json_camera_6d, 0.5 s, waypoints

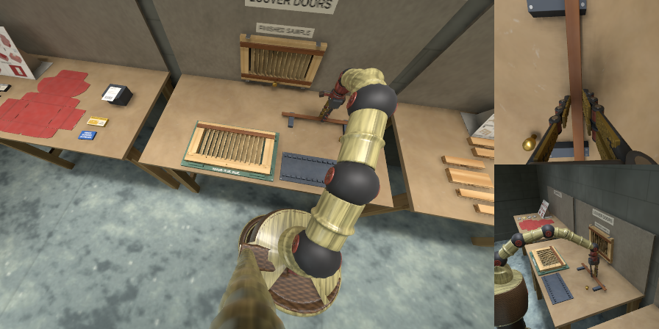R 473 -292 1019, 0 40 92, 18 -90 39, 25. Base. Head 11 66. Camera 851, 0 -40 -92
{"arm": {"position": [0.473, -0.292, 1.019], "rotation": [-0.983, -0.169, 0.074, 0.185, -0.901, 0.393], "gripper": 0.025}, "base": [0.000, 0.000, 0.000], "head": [0.187, 1.150]}

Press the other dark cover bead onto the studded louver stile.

{"arm": {"position": [0.471, -0.302, 0.994], "rotation": [-0.983, -0.170, 0.074, 0.185, -0.901, 0.393], "gripper": 0.000}, "base": [0.000, 0.000, 0.000], "head": [0.187, 1.150]}
